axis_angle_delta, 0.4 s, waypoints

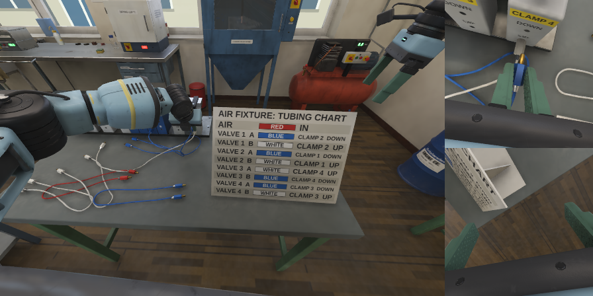R 621 -363 1190, 6 17 -98, 95 -31 0, 110. L 697 184 964, 50 3 -87, 7 -100 0, 15. Base. Head 5 44. Camera 169 7 1370, 72 6 -69, 9 -100 0

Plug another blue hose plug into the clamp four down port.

right position: 0.0 0.0 0.0
left position: 1.2 -0.1 -0.7; rotation: -0.08 -0.19 -0.98 1.2; gripper: 0.0
base: 0.0 0.0 0.0
head: 0.1 -0.1
